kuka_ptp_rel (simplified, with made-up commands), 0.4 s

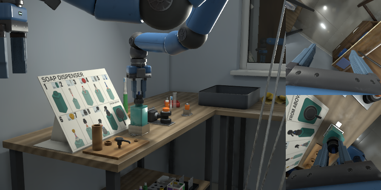R joints 56 29 64 0 -93 -161, 378 -651 165, 0 0 -100, -96 -27 0, 29. L joints -12 40 75 0 -115 12, 632 94 333, 0 0 -100, 0 100 0, 94. Torso joints 845. Base. Camera 383 767 386, -2 -99 -15, -100 2 0

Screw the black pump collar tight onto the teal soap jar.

R: PTP_REL {A1 0.06, A2 -0.01, A3 -0.47, A4 0.05, A5 0.62, A6 46.75}
R: GRIP(22.9)
L: PTP_REL {A1 -0.07, A2 0.10, A3 -0.19, A4 -0.03, A5 0.07, A6 0.05}
